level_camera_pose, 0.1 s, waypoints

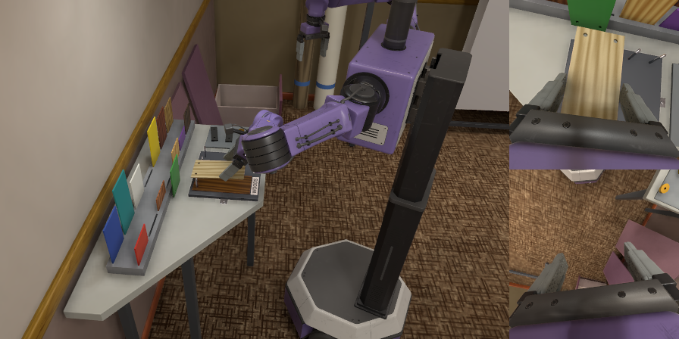R 233 678 1554, 0 100 0, -91 0 -42, 94. L -70 851 1072, -60 80 5, 8 0 100, 88. Base. Camera 935, 1 63 78, 100 -2 0
R558670638500600500409500458094 L482713518440580505508500600088 B500500500

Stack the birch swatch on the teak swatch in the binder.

R558670638500600500410500457094 L482716518440580505507499600080
